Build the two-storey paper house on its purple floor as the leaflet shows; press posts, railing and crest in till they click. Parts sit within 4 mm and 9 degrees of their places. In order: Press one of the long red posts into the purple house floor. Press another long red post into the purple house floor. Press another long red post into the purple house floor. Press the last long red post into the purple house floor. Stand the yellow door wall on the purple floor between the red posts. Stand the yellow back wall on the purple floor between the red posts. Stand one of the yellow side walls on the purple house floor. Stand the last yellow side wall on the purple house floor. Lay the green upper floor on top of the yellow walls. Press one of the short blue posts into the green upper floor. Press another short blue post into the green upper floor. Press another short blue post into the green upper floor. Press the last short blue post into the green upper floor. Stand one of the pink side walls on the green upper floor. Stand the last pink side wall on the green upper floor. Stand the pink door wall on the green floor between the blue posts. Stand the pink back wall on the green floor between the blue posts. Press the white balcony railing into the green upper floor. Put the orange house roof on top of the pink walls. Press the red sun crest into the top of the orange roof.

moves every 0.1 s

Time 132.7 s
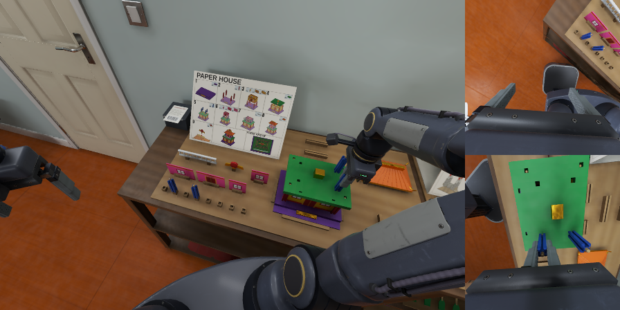C550 R584635333500600500529500596015e570533269 L409593295500600500596500529110e418536218

R500505499
R500507499
R500509499
R500511499
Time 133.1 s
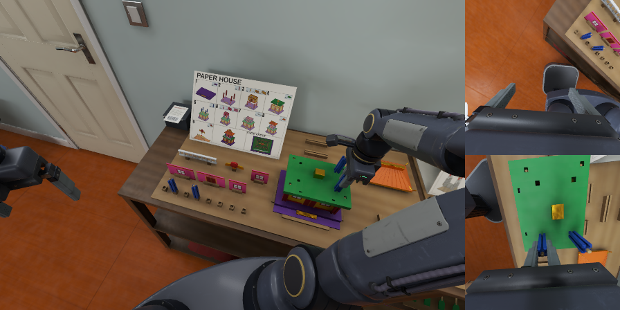C550 R584635333500600500529500596015e570533270 L409593295500600500596500529110e419536218

R500500500
hold
hold
R500500499
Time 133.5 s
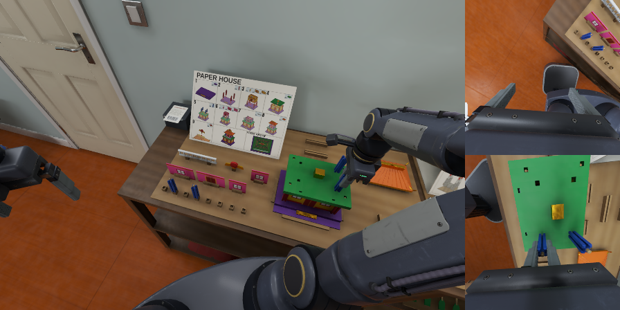C550 R584635333500600500529500596015e570533269 L409593295500600500596500529110e418536218

hold
hold
R500500499500500500521
hold
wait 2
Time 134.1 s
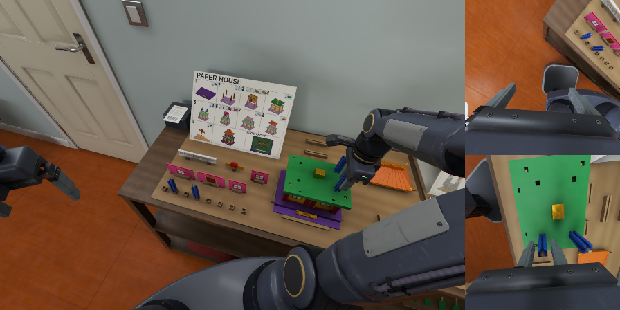C550 R584635333500600500529500596036e570533269 L409593295500600500596500529110e418536218

hold
hold
R500495499
R500487499
R500476499
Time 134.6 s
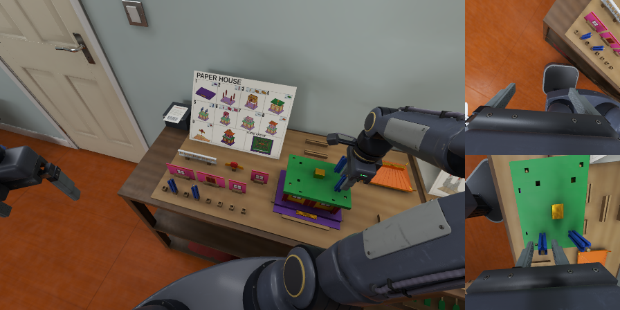C550 R584633333500600500529500596036e570533268 L409593295500600500596500529110e418536218

R500464499
R492461500
R475470502
R459484503
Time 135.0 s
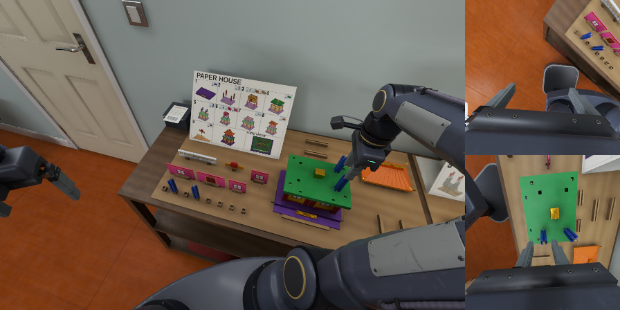C550 R580619333500600500529500596036e570533260 L409593295500600500596500529110e418536218

R450495503
R447503503
R446507503
R447509504
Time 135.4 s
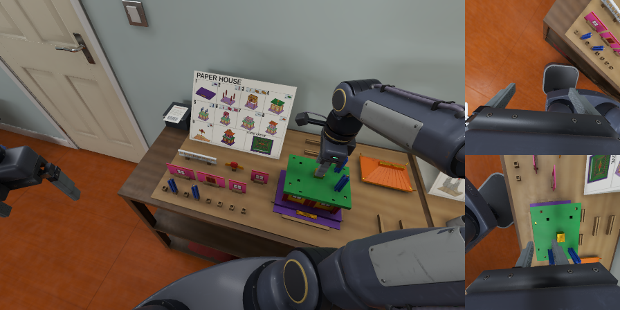C550 R559619335501600500529500596036e571534262 L409593295500600500596500529110e418536218

R446510503
R446511503
R447511503
R448512504
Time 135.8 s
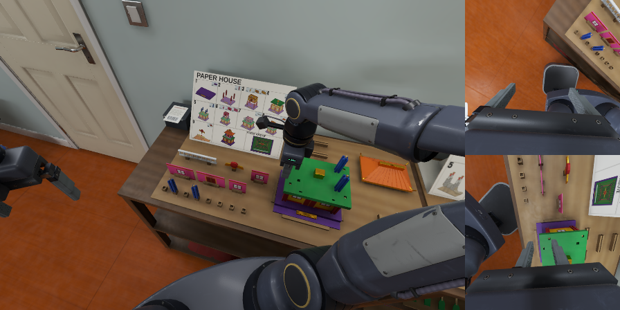C550 R536624336501600500529500596036e570534274 L409593295500600500596500529110e418536218

R448513504
R448514504
R448514503
R448514503
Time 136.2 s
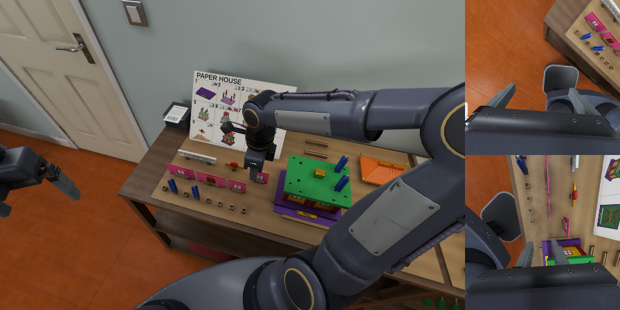C550 R515630338501600500529500596036e564535290 L409593295500600500596500529110e418536218

R448515503
R450516503
R449516503
R449517503
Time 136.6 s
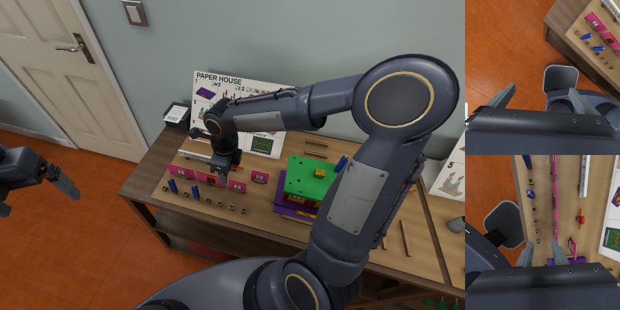C550 R493636340501600500529500596036e551538305 L409593295500600500596500529110e419536218

R450519503
R454520503
R459519502
R469517502
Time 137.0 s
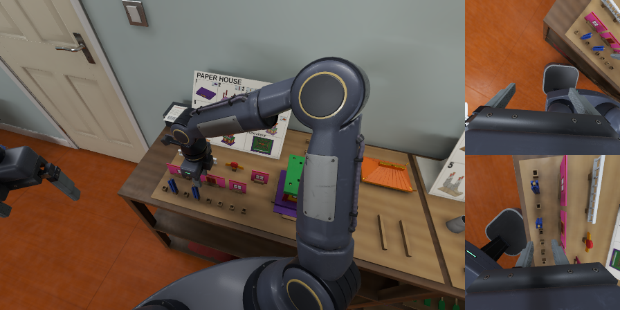C550 R474645341501600500529500596036e535545315 L409593295500600500596500529110e419536217

R480515501
R491510500
R497505500
hold
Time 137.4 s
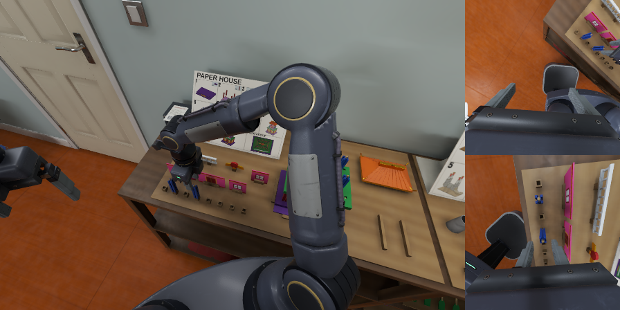C550 R468649341500600500529500596036e529548318 L409593295500600500596500529110e419536217

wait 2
R501499499
hold
R502499499
hold
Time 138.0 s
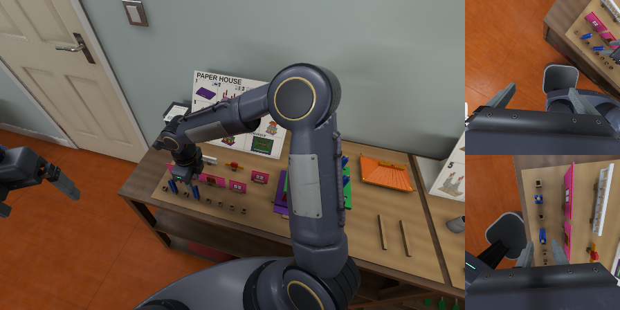C550 R468649342500600500529500596036e529548318 L409593295500600500596500529110e419536217

hold
R501499499
hold
R501500499
R501506499
R501514499
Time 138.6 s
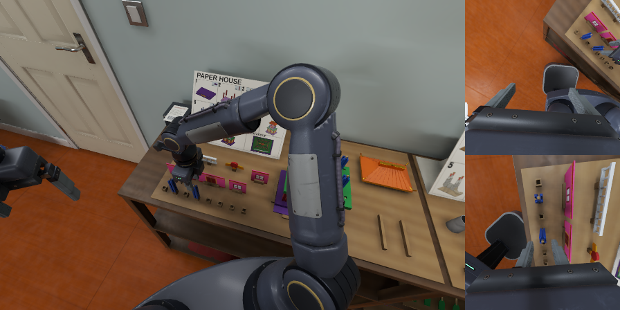C550 R468651341500600500529500596036e529548318 L409593295500600500596500529110e419536218

R501522500
R501527500
R501524499
R501519499
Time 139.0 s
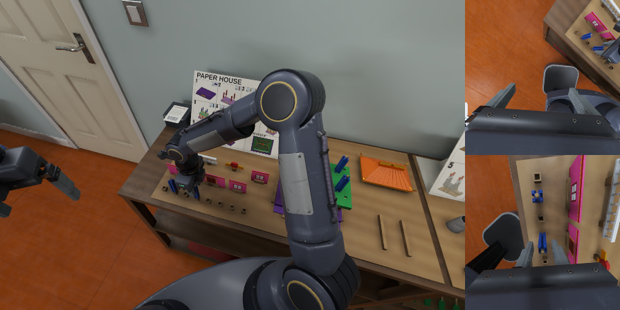C550 R468661341500600500529500596036e525552321 L409593295500600500596500529110e419536217

R501509499
hold
R500499499
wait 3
R501499500500500500464
hold
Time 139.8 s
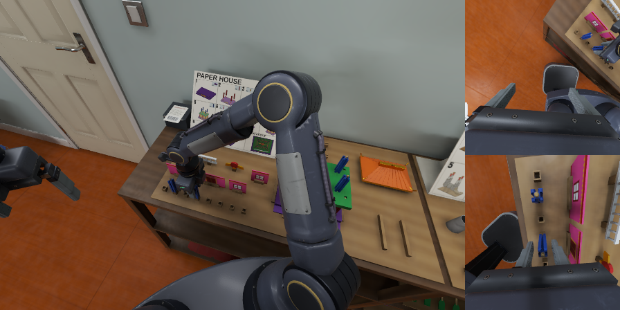C550 R468663342500600500529500596036e524553322 L409593295500600500596500529110e419536217

hold
hold
hold
hold
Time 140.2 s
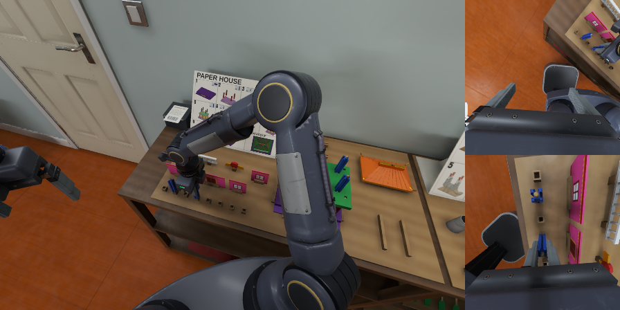C550 R468663342500600500529500596015e524553322 L409593295500600500596500529110e419536217

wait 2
R501496499
R501488499
R501476499
R501464500
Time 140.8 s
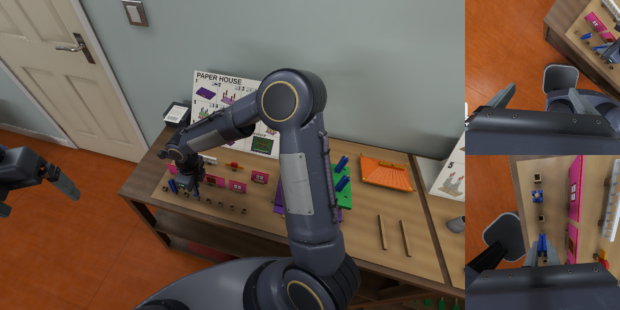C550 R468660341500600500529500596015e526551320 L409593295500600500596500529110e419536217

R509460501
R525462504
R540469507
R547475508
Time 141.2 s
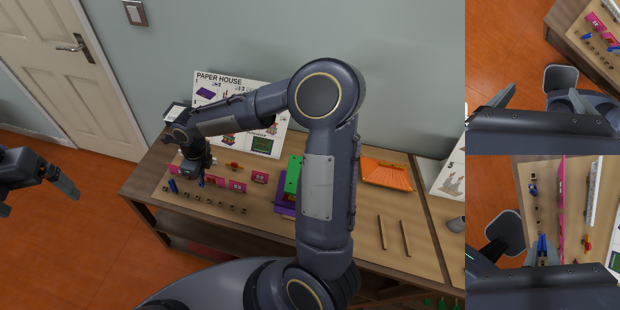C550 R475644343500600500529500596015e538544314 L409593295500600500596500529110e419536218

R548480508
R550482509
R550484509
R551485509
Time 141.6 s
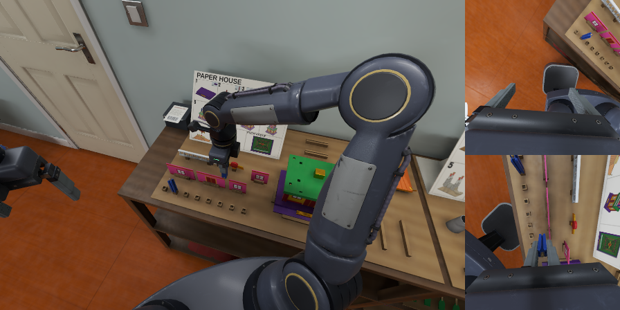C550 R497635347500600500529500596015e552539306 L409593295500600500596500529110e419536218

R550486509
R550487509
R552488509
R551489509
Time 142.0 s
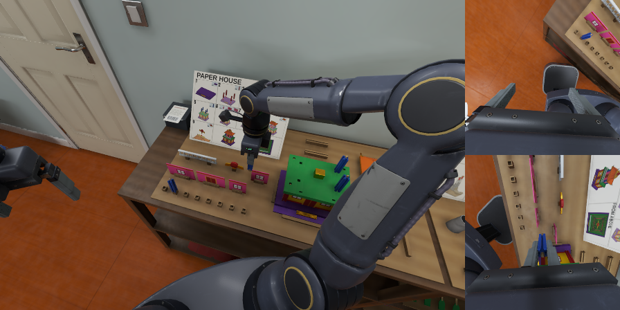C550 R518630351500600500529500596015e562537296 L409593295500600500596500529110e418536218

R550490509
R551491509
R553492509
R552493509
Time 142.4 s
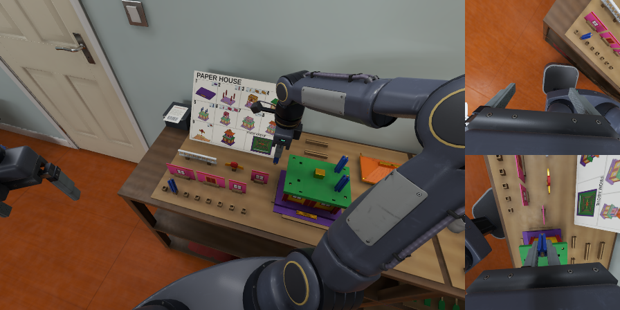C550 R539626355500600500529500596015e568536290 L409593295500600500596500529110e418536218

R549496509
R545500508
R536503506
R523506503
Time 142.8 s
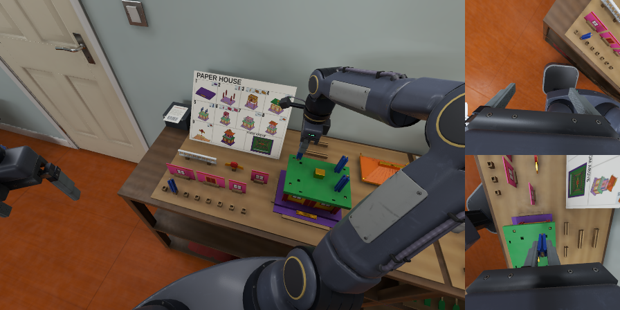C550 R558626359500600500529500596015e569536288 L409593295500600500596500529110e418536218

R512506502
hold
hold
hold
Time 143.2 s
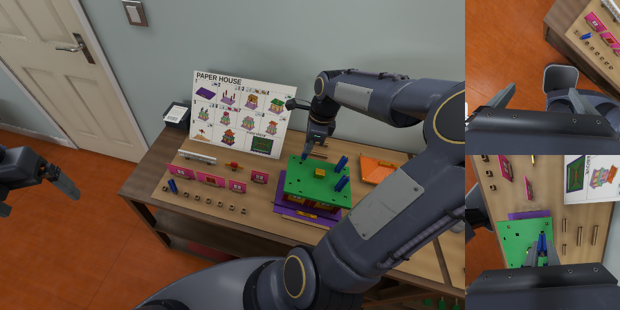C550 R561628360500600500529500596015e570537289 L409593295500600500596500529110e418536218

hold
R500500499
hold
R499502499
R499503499
R499504499
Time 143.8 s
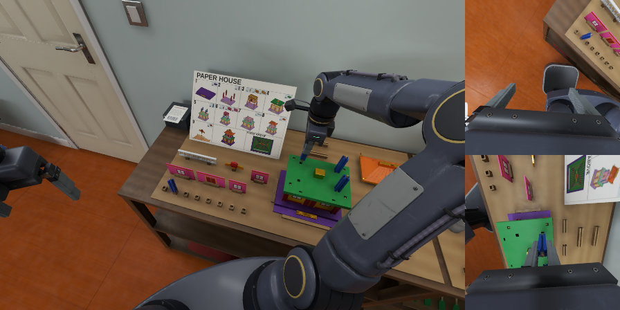C550 R561629360500600500529500596015e570537289 L409593295500600500596500529110e418536218

R500505499
R500505499
R500505499
R500505499
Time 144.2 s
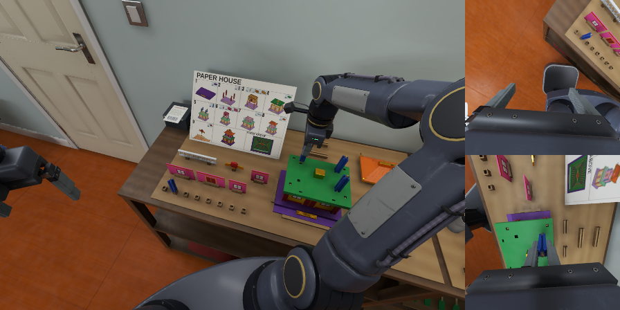C550 R560631360500600500529500596015e570537290 L409593295500600500596500529110e418536218

R500505499
R501505499
R500506499
R500506499
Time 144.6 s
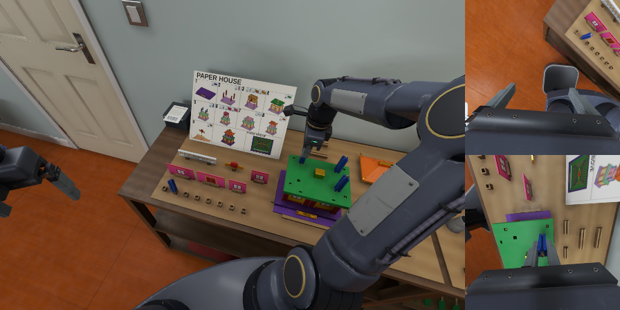C550 R561634360500600500529500596015e570537292 L409593295500600500596500529110e418536218

R500505499
R500504499
R500505499
R500508499
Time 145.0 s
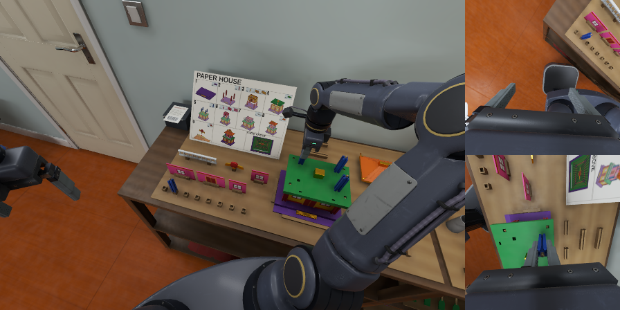C550 R561635360500600500529500596015e570538293 L409593295500600500596500529110e418536218

R501510499
R500499500
R500499499
hold
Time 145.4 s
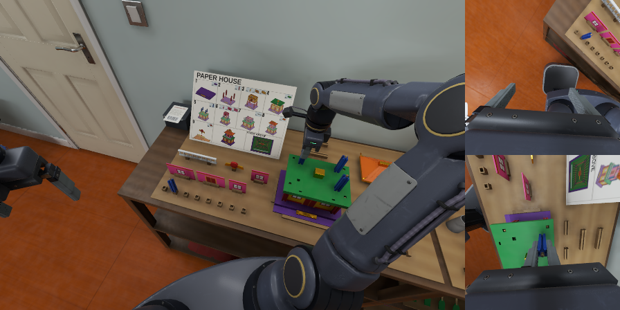C550 R560635360500600500529500596015e570538292 L409593295500600500596500529110e418536218

hold
hold
hold
R500499499500500500521
hold
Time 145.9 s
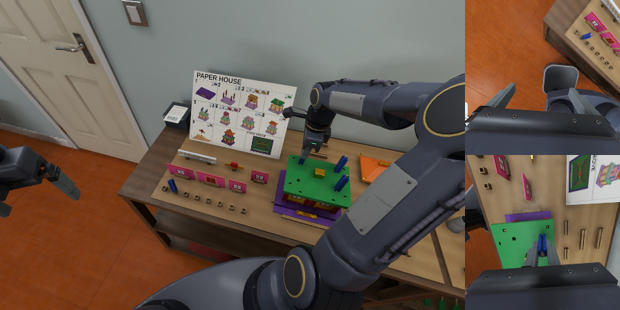C550 R560635360500600500529500596015e570538292 L409593295500600500596500529110e418536218

hold
hold
hold
hold
R501498499
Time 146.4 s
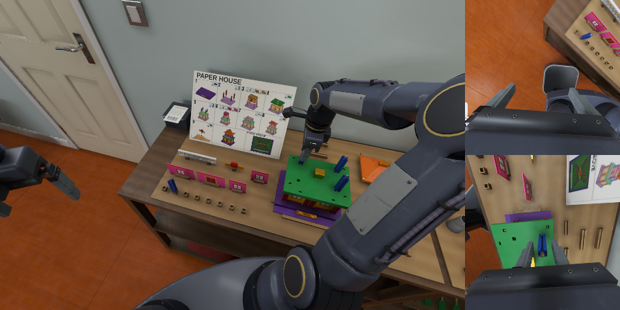C550 R560635360500600500529500596036e570538292 L409593295500600500596500529110e418536218

R501490498
R500480498
R499466499
R496458499
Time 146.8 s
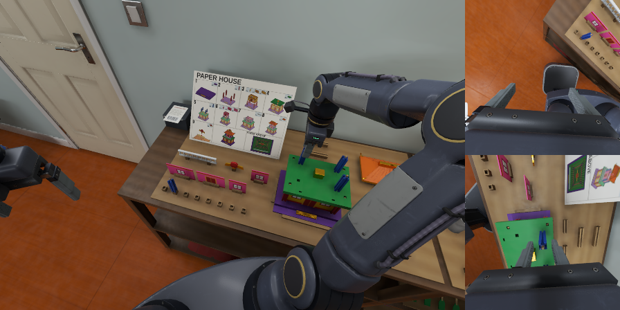C550 R561627359500600500529500596036e570536289 L409593295500600500596500529110e418536218

R479465497
R459481495
R445494494
R442503493
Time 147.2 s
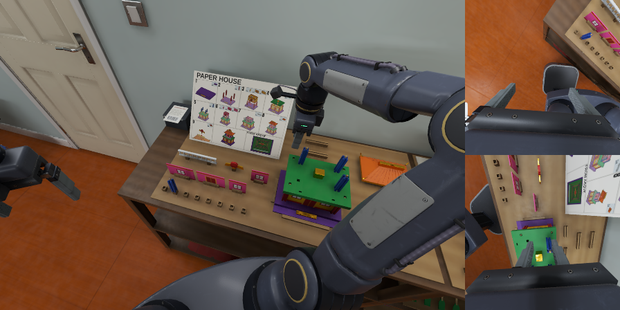C550 R546618358500600500529500596036e568535287 L409593295500600500596500529110e418536218

R443508493
R443509493
R443511493500500501500
R443512493
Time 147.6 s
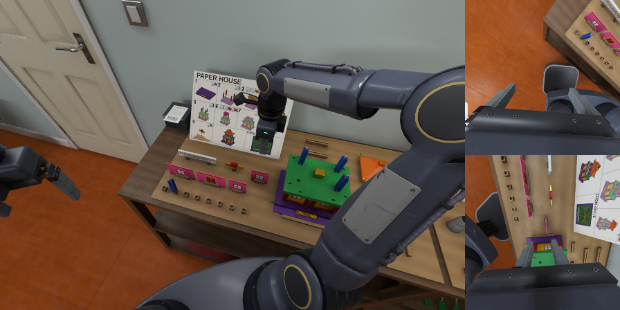C550 R522622356501600500529500596036e563536295 L409593295500600500596500529110e418536218

R444513494
R444513493
R444514493
R444515493
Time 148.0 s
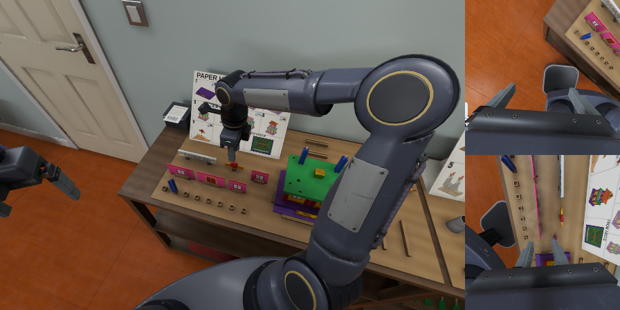C550 R502627354500600500529500596036e553539305 L409593295500600500596500529110e419536218

R444516494
R446516494
R445517493
R447518494
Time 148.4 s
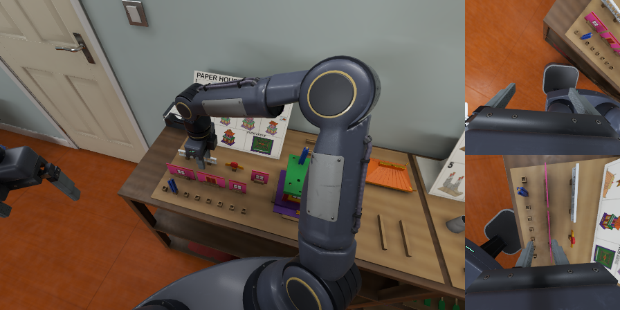C550 R476635351500600500529500596036e537544315 L409593295500600500596500529110e419536217

R448519494
R448521494
R453521495
R461520495
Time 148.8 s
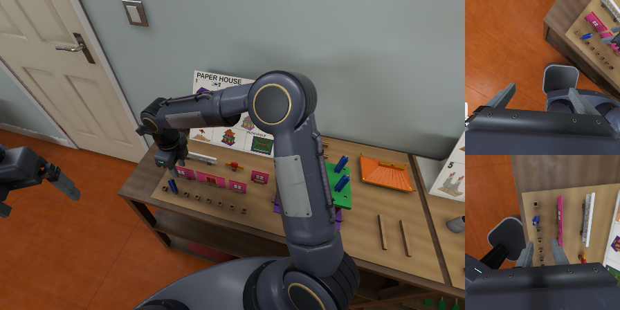C550 R454643349500600500529500596036e519552320 L409593295500600500596500529110e419536217

R475517497
R486513498
R495507499
hold
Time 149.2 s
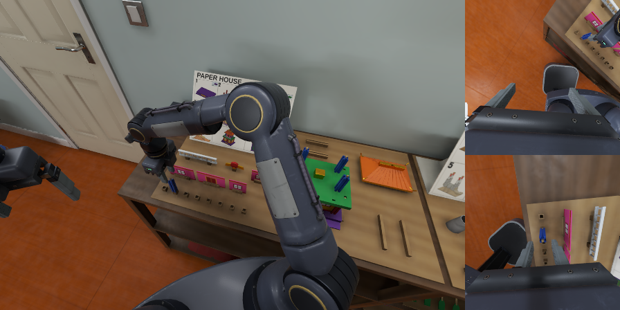C550 R446649348500600500529500596036e512557321 L409593295500600500596500529110e419536217

hold
R501499500
R501501500
R502507500
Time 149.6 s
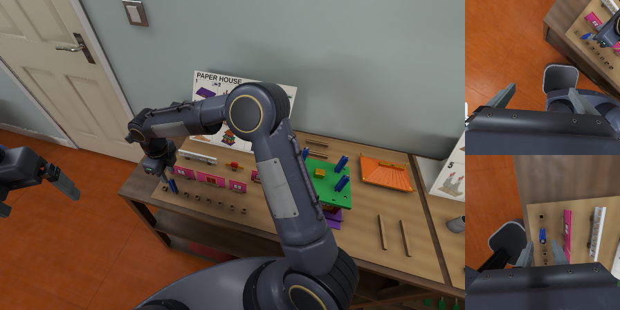C550 R446649348500600500529500596036e512557321 L409593295500600500596500529110e419536217

R502515500
R502523500
R501527499
R501524499
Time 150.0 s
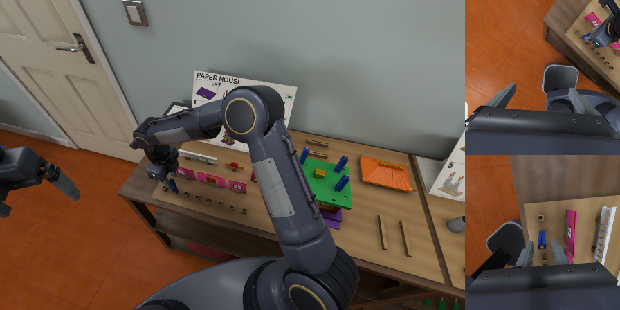C550 R447658348500600500529500596036e510561323 L409593295500600500596500529110e419536217

R501517499
R502508500
R501502500
hold
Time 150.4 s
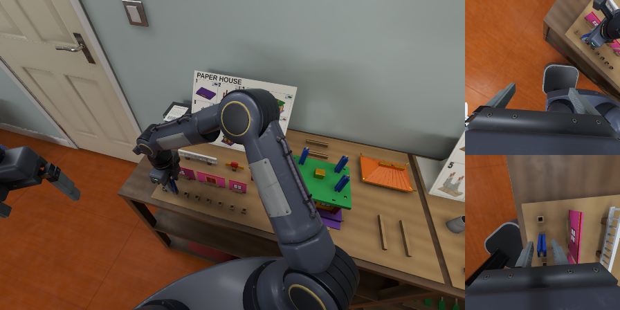C550 R447663348500600500529500596036e509562324 L409593295500600500596500529110e419536217

hold
R501499499500500500464
hold
hold
hold
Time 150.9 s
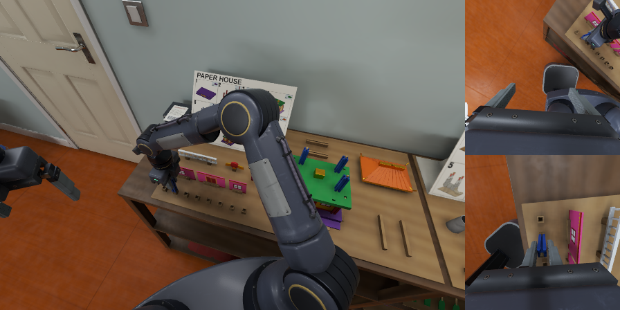C550 R447663348500600500529500596016e509563324 L409593295500600500596500529110e419536217

hold
hold
R501495499
R501486499
R501474499
